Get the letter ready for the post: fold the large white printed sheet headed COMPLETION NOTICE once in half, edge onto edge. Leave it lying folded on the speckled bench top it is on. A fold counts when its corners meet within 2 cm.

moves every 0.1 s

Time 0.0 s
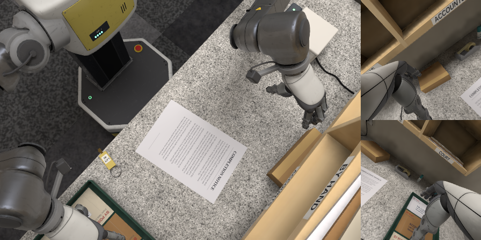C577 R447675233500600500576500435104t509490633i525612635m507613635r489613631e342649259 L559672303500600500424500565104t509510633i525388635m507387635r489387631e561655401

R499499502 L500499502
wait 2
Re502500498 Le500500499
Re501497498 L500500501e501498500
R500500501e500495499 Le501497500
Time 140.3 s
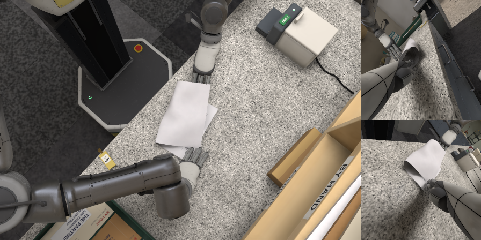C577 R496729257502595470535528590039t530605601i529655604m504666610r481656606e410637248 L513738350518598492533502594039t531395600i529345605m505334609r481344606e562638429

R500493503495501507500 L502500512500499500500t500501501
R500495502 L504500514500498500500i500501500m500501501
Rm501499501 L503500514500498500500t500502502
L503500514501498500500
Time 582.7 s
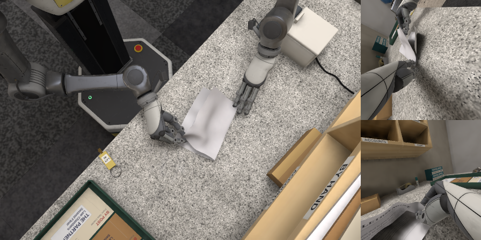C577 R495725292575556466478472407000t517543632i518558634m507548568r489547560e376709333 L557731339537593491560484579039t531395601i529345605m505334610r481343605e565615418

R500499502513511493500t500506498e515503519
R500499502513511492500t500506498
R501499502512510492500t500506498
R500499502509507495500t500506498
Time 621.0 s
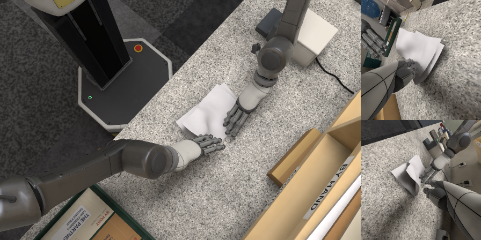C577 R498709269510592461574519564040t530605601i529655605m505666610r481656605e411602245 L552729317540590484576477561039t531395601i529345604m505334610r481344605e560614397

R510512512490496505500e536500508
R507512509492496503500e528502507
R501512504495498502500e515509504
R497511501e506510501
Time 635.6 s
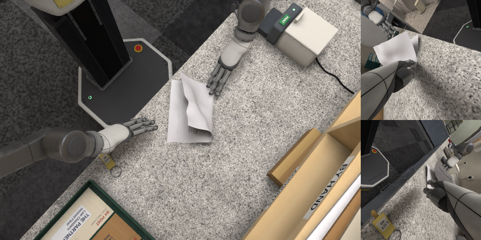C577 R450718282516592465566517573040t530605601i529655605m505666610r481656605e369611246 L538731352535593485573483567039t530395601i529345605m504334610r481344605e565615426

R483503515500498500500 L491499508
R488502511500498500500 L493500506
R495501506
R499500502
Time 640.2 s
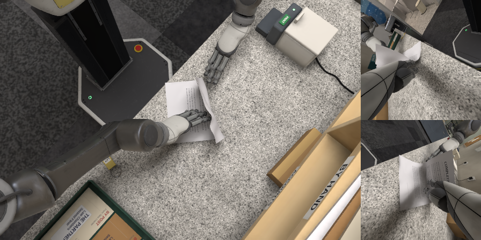C577 R492718288516592466564517575040t530605601i529655605m505666610r481656605e412615245 L536722360535592485572484568039t530395601i529345605m504334610r481344605e565607432

R510492502 L504483527
R513489502 L508485529
R515489502 L511487530
R515490501 L513489530
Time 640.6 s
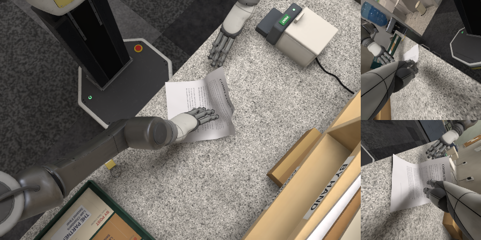C577 R498714289516593466564517575040t530605601i529655605m505666610r481656605e417611246 L539716373535593485572484568039t530395601i529345605m504334610r481344605e563601446

R515492500 L508494520
R514493501 L503498508
R514495501
R515497500 L499499499
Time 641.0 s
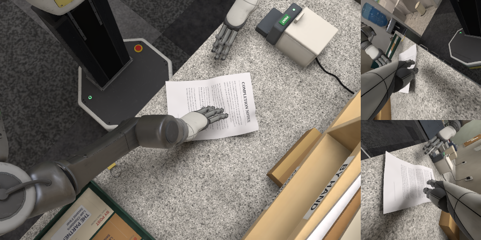C577 R505712289516593465564517575040t530605601i529655605m505666610r481656605e423608247 L541715376535593485572484568039t530395601i529345605m504334610r481344605e562599453

R516499501
R516500501
R516501502
R516503501
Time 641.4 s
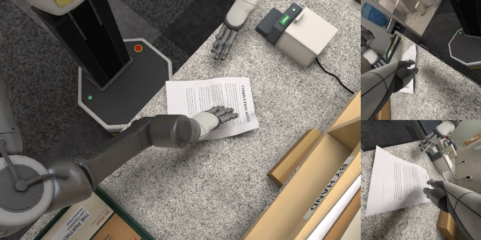C577 R511713289516592465564517575040t530605601i529655605m505666610r481656605e429608250 L541715376535593485572484568039t530395601i529345605m504334610r481344605e562599452

R516505501
R515506500
R513506500
R511507501
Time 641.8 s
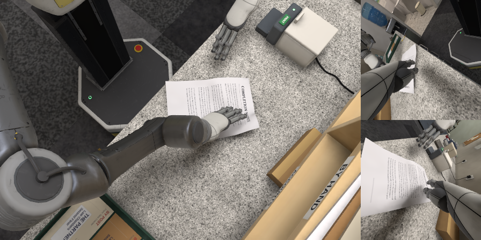C577 R519716289516592465564517575040t530605601i529655605m505666610r481656605e436609252 L541715376535593485572484568039t530395601i529345605m504334610r481344605e562599452

R509509501
R507511501
R503508500
hold
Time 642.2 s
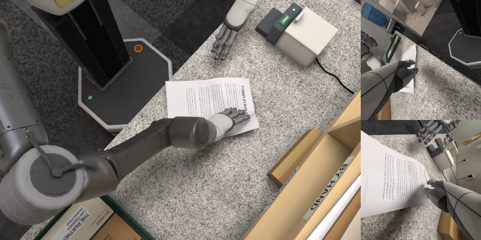C577 R522720290516592465564517575040t530605601i529655605m505666610r481656605e439613254 L541715376535593485572484568039t530395601i529345605m504334610r481344605e562599452

hold
hold
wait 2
R498499499 L498499499
hold
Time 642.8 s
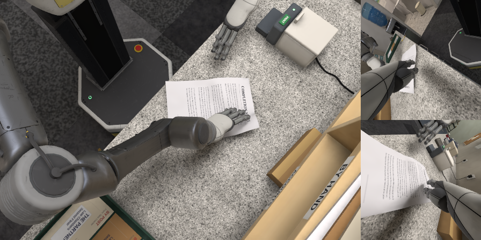C577 R521719289516592465564517575040t530605601i529655605m505666610r481656605e438613254 L541715376535593485572484568039t530395601i529345605m504334610r481344605e562599452

hold
hold
R492491492
R486483484
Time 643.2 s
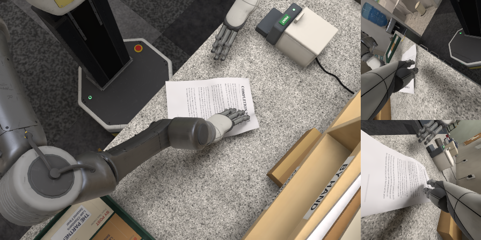C577 R520718288516592465564517575040t530605601i529655605m505666610r481656605e437612253 L541715376535593485572484568039t530395601i529345605m504334610r481344605e562599452

R482481479
R479486478
R477493477
R476498477
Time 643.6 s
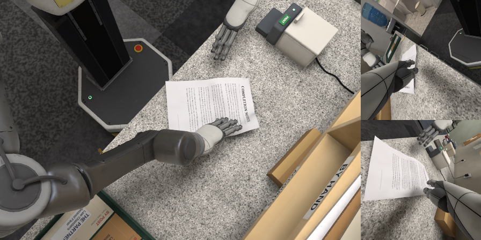C577 R513713279517592466564516575040t530605601i529655605m505666610r481656605e428605249 L541715376535593485572484568039t530395601i529345605m504334610r481344605e562599452

R473500476
R470501477
R466501477
R464501477
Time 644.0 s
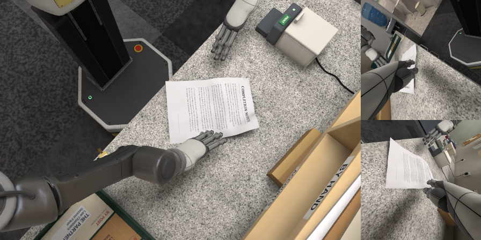C577 R501713269517592466564517575040t530605601i529655605m505666610r481656605e416603246 L541715376535593485572484568039t530395601i529345605m504334610r481344605e562599452

R462502476
R459503476 L499499500
R456504475
R458505476
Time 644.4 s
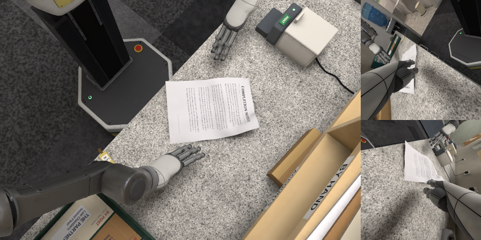C577 R484714258517592466564516575040t530605601i529655605m505666610r481656605e400601243 L541715376535593485572484568039t530395601i529345605m504334610r481344605e562599452

R473503485
R489501495
hold
hold
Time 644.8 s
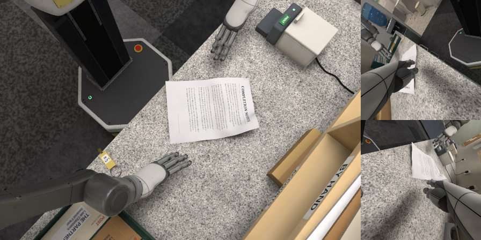C577 R477715254517592466564516575040t530605601i529655605m505666610r481656605e395601243 L541715376535593485572483568039t530395601i529345605m504334610r481344605e562599452

hold
hold
R499499501
R500499501
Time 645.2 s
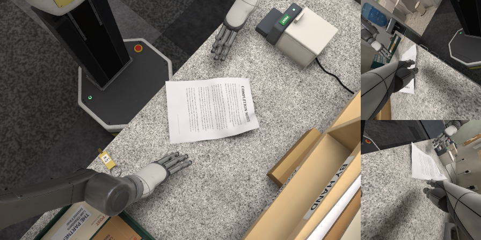C577 R477715254516592465564517575040t530605601i529655605m505666610r481656605e395601243 L541715376535593485572483568039t530395601i529345605m504334610r481344605e562599452

hold
R500499501
hold
hold
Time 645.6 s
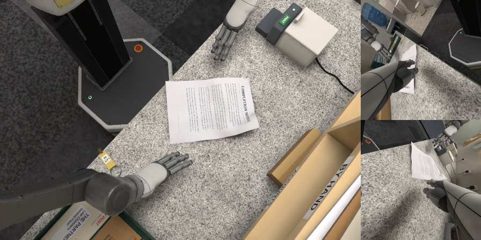C577 R477715254516592465564517575040t530605601i529655605m505666610r481656605e395601243 L541715376535593485572484568039t530395601i529345605m504334610r481344605e562599452

R515499516500499501500 L499499499
R530500530500497501500 L500499498
R537500536500496502500 L501500498
R535500534500496502500 L501500498
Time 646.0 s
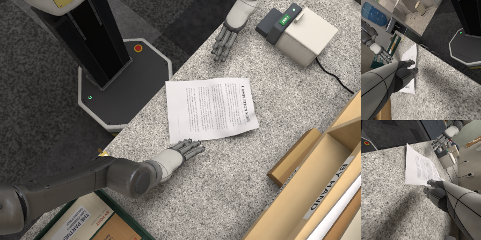C577 R489716266515593466561518577040t530605601i529655605m505666610r481656605e407602244 L541715375535593486572483568039t530395601i529345605m504334610r481344605e562599451

R531500531500497502500 L500499498500500501500
R527501527500497501500 L499498498
R522502523501497501500 L498498498501500500500
R518502520501496501500 L499499497
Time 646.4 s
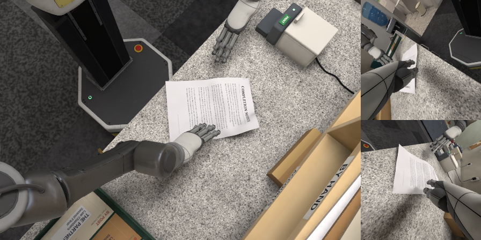C577 R501716277514593467557519580040t530605601i529655605m505666610r481656605e422602247 L541715374534593486572483567039t530395601i529345605m504334610r481344605e562599450

R514503515500496501500 L499499497
R510504511500497501500 L500499497
R506505506500498501500 L500498497500500501500
R502507503500498501500
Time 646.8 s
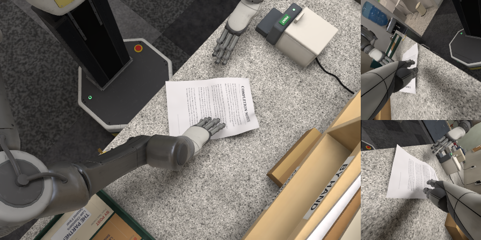C577 R505719281514594468553521582040t530605601i529655605m505666610r481656605e431602251 L542715372533593486572484567039t530395601i529345605m504334610r481344605e563598448

R499512501 L499499498
R498517500 L500499497
R498518500 L500499496501501500500
R498516500
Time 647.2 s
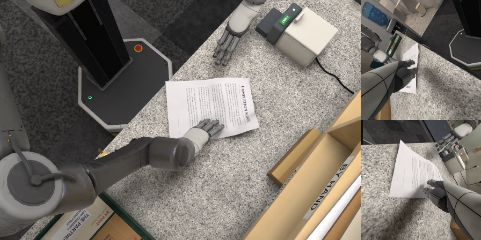C577 R505725281514594468552521583040t530605601i529655605m505666610r481656605e432608251 L542715371533593487572484567039t530395601i529345605m504334610r481344605e563598447

R499513500 L499499498
R499510500 L499499498
R498507501 L499499497
R498505501 L499499497
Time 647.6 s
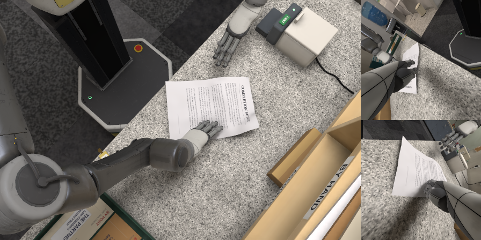C577 R505730281514594468552521583040t530605601i529655605m505666610r481656605e432613251 L542715370533593487573484567039t530395601i529345605m504334610r481344605e563598445

R494503502500502500500 L499499497501500501500
R490501503500503500500 L500499497
R487499503500504500500 L500498497
R485498504500505499500 L500498497
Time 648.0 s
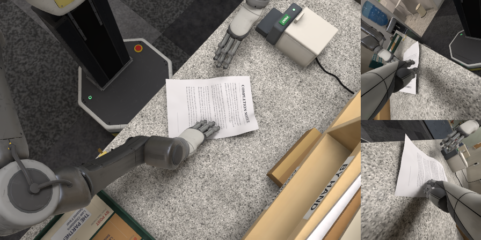C577 R501731281512594467556521580040t530605601i529655605m505666610r481656605e428615249 L543715369532594488573484566039t530395601i529345605m504334610r481344605e563598444

R483499506500506499500 L499499498
R482499506500507500500e482510495 L499499498
R481499507500507500500e484508496 L500499497
R481499508500507500500 L500499497
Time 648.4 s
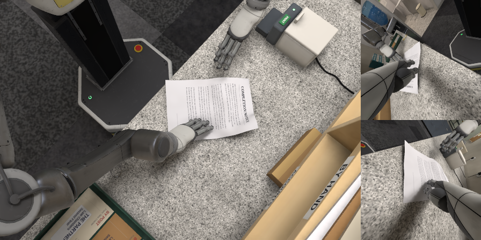C577 R493730284509594466564521574040t530605601i529655605m505666610r481656605e419619247 L543715368532594488573484566039t530395601i529345605m504334610r481344605e564598443

R480500508500507500500 L500499497501500501500
R481500508500507500500
R481500508500507500500 L499499498
R482499510500507500500 L499499498
